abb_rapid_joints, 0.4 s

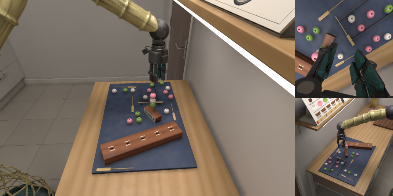R joints 140 14 -51 89 27 -58 58, 613 -746 207, 0 0 -100, 85 -52 0, 40. Torso joints 611. Base. Camera -141 -918 647, 77 23 -59, 29 -96 0
MoveAbsJ [140.2,13.9,-50.7,88.6,26.6,-57.9,58.2], vmax, fine, tool0;
g_MoveTo 39.7;
Set_torso [610.7];
Set_base [0.0,0.0,0.0];

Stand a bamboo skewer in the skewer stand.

MoveAbsJ [135.0,17.4,-54.3,83.3,31.1,-59.7,71.0], vmax, fine, tool0;
